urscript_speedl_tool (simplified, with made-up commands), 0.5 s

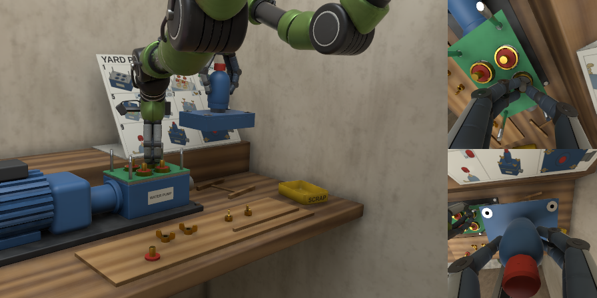R -9 86 1179, 0 100 0, 73 0 68, 49, tips 0 -36 145, 12 30 147, -12 29 147. L -165 246 1064, -1 100 0, -14 0 99, 7, tips 0 13 145, 12 -11 147, -12 -10 147. Base. Camera 375, 1 21 98, 100 -3 0

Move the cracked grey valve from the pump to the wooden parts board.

right: speedl(in_tool([0.000, 0.000, 0.000, 0.00, 0.00, 0.00]), a=5)
right: rq_move(185)
right: set_thumb([0.000, -0.003, 0.002])
right: set_index([0.000, 0.000, 0.000])
right: set_middle([0.000, 0.000, 0.000])
left: speedl(in_tool([-0.032, -0.041, -0.079, 0.00, 0.00, 0.04]), a=5)
left: rq_move(255)
left: set_thumb([0.000, -0.014, -0.006])
left: set_index([0.000, 0.009, -0.004])
left: set_middle([0.000, 0.011, -0.004])
set_base([0.000, 0.000, 0.000])
